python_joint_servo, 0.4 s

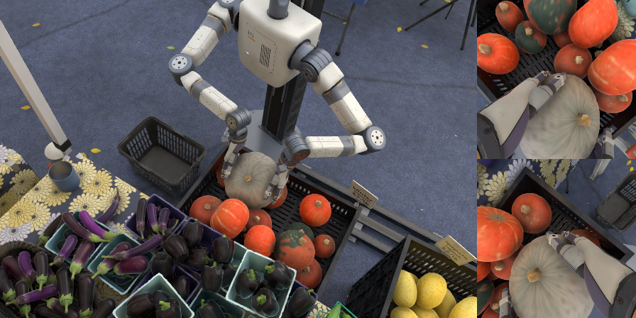R joints 75 -9 -88 82 61 -75 164, 461 266 758, -1 78 -62, 41 -56 -72, 38, tips 69 88 87, 33 137 104, 6 144 110, -23 136 106, -46 114 94. L joints -8 60 10 127 63 -86 132, 441 333 758, 40 -68 -62, -5 -69 73, 38, tips 69 -88 87, 32 -137 102, 6 -145 110, -22 -134 108, -46 -112 95. Torso joints 527. Base. Camera 1037 740 2006, -41 -36 -84, -71 70 5
right.servo_j([1.313, -0.160, -1.538, 1.430, 1.060, -1.316, 2.866])
right.gripper.move(0.038)
right.move_thumb(0.069, 0.088, 0.087)
right.move_index(0.033, 0.137, 0.104)
right.move_middle(0.006, 0.144, 0.110)
right.move_ring(-0.023, 0.136, 0.106)
right.move_little(-0.046, 0.114, 0.094)
left.servo_j([-0.140, 1.051, 0.169, 2.221, 1.098, -1.503, 2.311])
left.gripper.move(0.038)
left.move_thumb(0.069, -0.088, 0.087)
left.move_index(0.032, -0.137, 0.102)
left.move_middle(0.006, -0.145, 0.110)
left.move_ring(-0.022, -0.134, 0.108)
left.move_little(-0.046, -0.112, 0.095)
torso.move(0.527)
base.move(0.000, 0.000, 0.000)

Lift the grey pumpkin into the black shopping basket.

right.servo_j([1.304, -0.187, -1.533, 1.417, 1.051, -1.297, 2.875])
right.gripper.move(0.022)
right.move_index(0.032, 0.125, 0.112)
right.move_middle(0.006, 0.138, 0.115)
right.move_ring(-0.020, 0.129, 0.112)
right.move_little(-0.047, 0.114, 0.091)
left.servo_j([-0.114, 1.043, 0.139, 2.240, 1.097, -1.501, 2.333])
left.gripper.move(0.024)
left.move_index(0.033, -0.126, 0.111)
left.move_middle(0.006, -0.137, 0.118)
left.move_ring(-0.021, -0.131, 0.110)
